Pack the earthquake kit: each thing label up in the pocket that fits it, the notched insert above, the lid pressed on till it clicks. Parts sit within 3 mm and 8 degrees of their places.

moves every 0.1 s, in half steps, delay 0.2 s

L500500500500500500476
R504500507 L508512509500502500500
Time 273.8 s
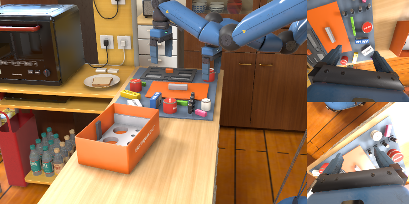C524 R557643629500600500443500418094e634607627 L504621623500600500443500418094e567587580

R509500518500500504500 L521530525500508500500
R520502539500500507500 L542560554500516500500
R536504563501500509500 L565588582500522500500
R554508584502500511500 L576604596500526500500
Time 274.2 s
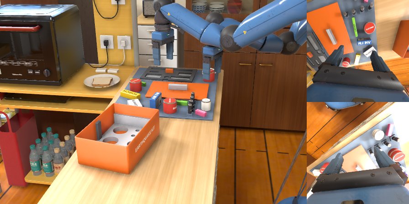C524 R558643630499600500443500418094e635608628 L506624625500600500441500419082e569589581

R573510598504500509500 L576606596501528502500
R587512601504500509500 L560590575501522502500
R598512596505500508500 L535564544502512499500
R609514584506500506500 L515534519503506501500
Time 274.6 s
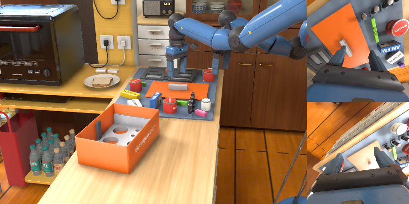C524 R572645650490600502443496418094e648616634 L523648647500600499425500433070e578592588

R619514571507500503500 L503512505
R627516554507502500500 L500502500
R635518537505502497500
R637522514503500493500
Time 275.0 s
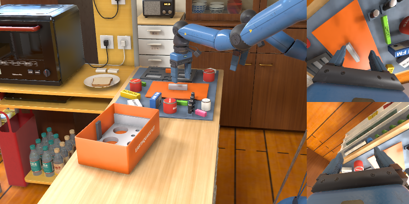C524 R597648668486599506444496418094e668624635 L526655651500600500423500436070e580590591

R637522491502500492500
R633524467498500489500
R628524444494500487500
R621526429493500485500
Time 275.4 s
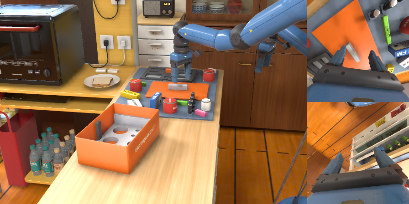C524 R627652669489599507443500418094e690627626 L526655651500600500423500436070e580591591

R616526421490500485500
R613526418492500488500
R612524419
R600520426
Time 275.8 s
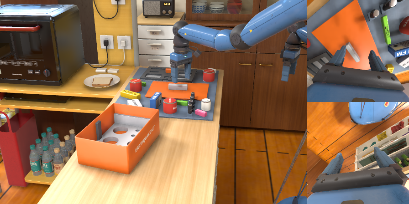C524 R653658653499600501443500418094e712622609 L526655651500600500423500436070e580591591

R583518440
R560514457
R537508472
R519504485
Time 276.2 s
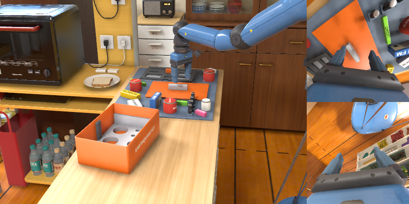C524 R673662638500600501443500418094e736607593 L527655651500600500423500436070e580591591

hold
hold
hold
hold
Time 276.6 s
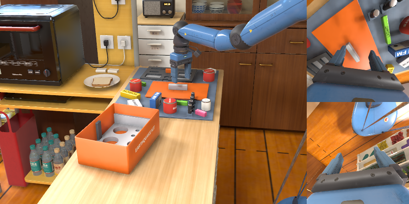C524 R677663636500600500443500418094e742601589 L526655651500600500423500436070e580591591

B501500501
B506499502
B512497505
B517496507
L498504504499500498500 B522495510
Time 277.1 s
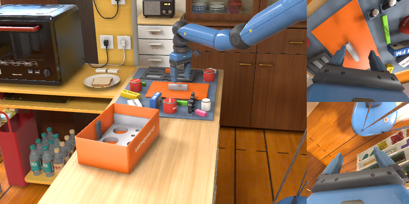C524 R676663636500600501443500418094e741601590 L526655651500600501423500436070e579591592

B527494511
B531493513
B533492514
B535491516
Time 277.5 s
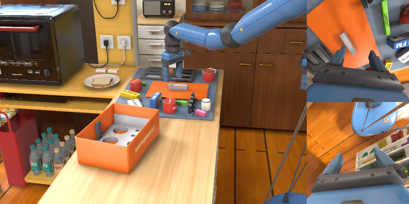C524 R666663645500600500446500416094e734601599 L515655654500600500425500434070e572590596

B537491516
L498500501 B538492516
B538492516
B537492516
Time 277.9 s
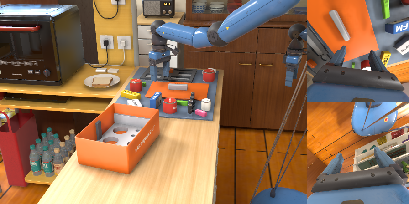C524 R653663655500600500450500414094e722601613 L503655658500600500428500431070e560590603

B535492515
B532493514
B528494512
B524494511
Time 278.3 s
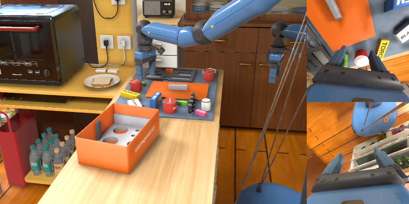C524 R636663667500600500454500411094e708601628 L485655662500600500432500427070e547590609

B519495509
B513497506
B508498503
hold
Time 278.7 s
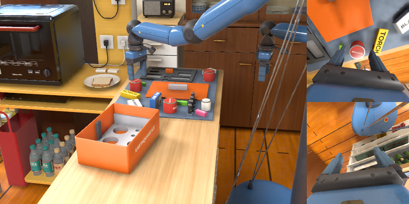C524 R626663673500600500457500410094e699601637 L475656664500600500434500425070e538590613

hold
L501502502
L497508507
L492518510
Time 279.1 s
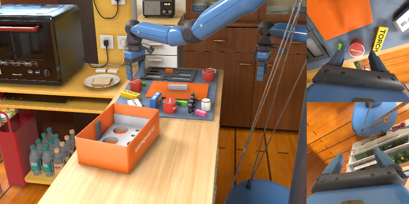C524 R625663674500600500458500409094e697601639 L474655664500600500434500425070e537590614

L492524510
L498530504
L501532502
L502526499
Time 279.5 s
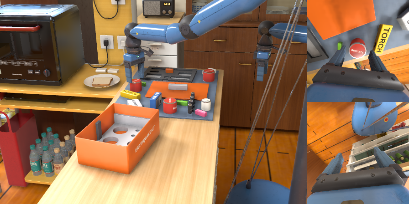C524 R625663674500600500457500409094e697601639 L473660666500600500434500425070e535586616

L500516500
L500510500
hold
hold
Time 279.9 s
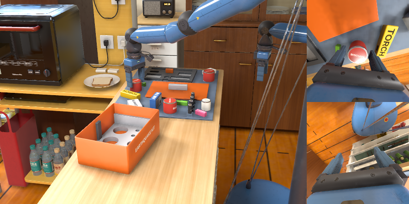C524 R625663674500600500457500409094e697601639 L474665666500600500434500425070e533582618

hold
L502498499500500500475
hold
hold
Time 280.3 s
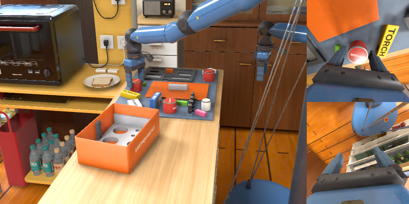C524 R625663674500600500457500409094e697601639 L473665666500600500434500425070e533582618

hold
L498500501
hold
hold
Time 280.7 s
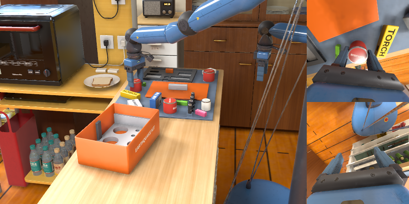C524 R625663674500600500457500409094e697601639 L474665666500600500434500425054e533582618

hold
L499482498
L500460496
L497438481501502502500
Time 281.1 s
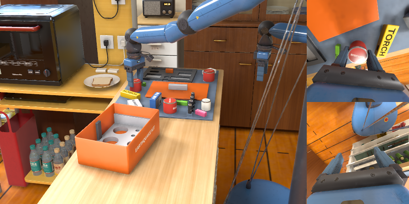C524 R625663674500600500457500409094e697601639 L473665666500600500434500425054e533582618

L496426464501504502500
L492420443500506500500
L487414413500510500500
L483420385501514502500
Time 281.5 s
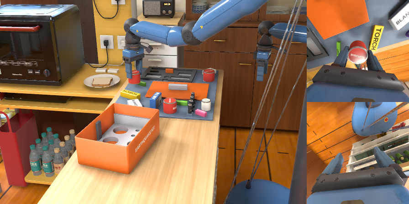C524 R625663674500600500457500409094e697601639 L472651660499600501433500426054e537591613

L480446370500514504500
L478470362500514507500
L480486361501516509500
L480494361499516510500
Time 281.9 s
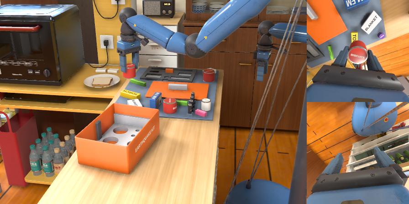C524 R625663674500600500457500409094e697601639 L468636635496600503426499433054e538600600

L480496361498516511500
L478496362497516509500
L479498364496514505500
L477500365494514502500
